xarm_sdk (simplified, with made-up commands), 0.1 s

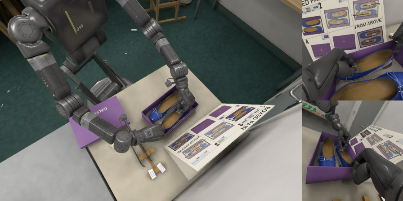R 592 -142 67, 10 45 -89, 62 67 41, 0, tips 21 44 80, 16 55 126, 6 43 75, -10 40 66, -22 39 60. L 632 16 48, 4 -41 -91, -99 13 -11, 0, tips 16 -39 124, 17 -54 126, 6 -45 62, -10 -43 56, -22 -42 51. Base. Camera 688 -354 902, -24 35 -91, 81 59 1
right.set_servo_cartesian([591.6, -141.9, 67.2, 155.2, -12.2, 143.0])
right.set_gripper_position(0)
right.move_thumb(21.0, 44.2, 80.4)
right.move_index(16.1, 54.7, 126.0)
right.move_middle(5.9, 43.2, 74.8)
right.move_ring(-10.1, 40.2, 66.3)
right.move_little(-22.5, 38.8, 59.9)
left.set_servo_cartesian([632.3, 16.3, 47.7, -173.2, -23.4, -100.4])
left.set_gripper_position(0)
left.move_thumb(16.5, -38.8, 124.4)
left.move_index(17.1, -54.3, 125.7)
left.move_middle(6.3, -45.2, 62.4)
left.move_ring(-10.4, -43.5, 56.2)
left.move_little(-22.0, -42.1, 50.5)
base.move(0.0, 0.0, 0.0)

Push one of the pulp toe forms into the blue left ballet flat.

right.set_servo_cartesian([591.8, -143.1, 85.0, 155.2, -12.2, 142.9])
right.move_thumb(21.1, 44.7, 80.4)
right.move_index(16.3, 52.8, 125.6)
right.move_middle(5.9, 43.2, 74.9)
right.move_ring(-10.2, 40.2, 66.2)
right.move_little(-22.2, 38.8, 59.9)
left.set_servo_cartesian([632.1, 16.4, 47.1, -173.3, -23.4, -100.4])
left.move_thumb(18.0, -51.7, 119.7)
left.move_index(19.2, -40.2, 119.9)
left.move_middle(6.3, -45.2, 62.3)
left.move_ring(-10.7, -42.8, 56.9)
left.move_little(-21.6, -42.2, 50.4)
base.move(0.0, -0.2, 0.0)
